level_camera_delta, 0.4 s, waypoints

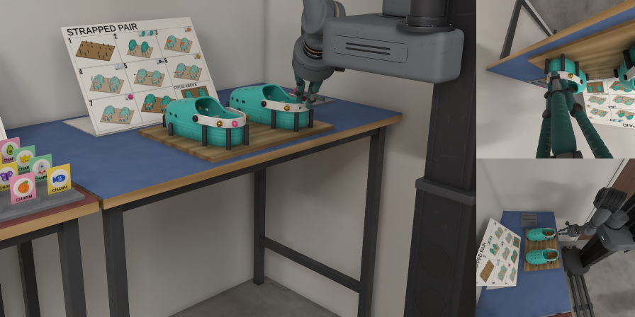R 170 345 1482, -2 74 68, -62 52 -59, 16. Base. Camera 449, 0 32 95, 100 0 0

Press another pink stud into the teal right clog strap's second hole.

R501528498501497497493 B500500500
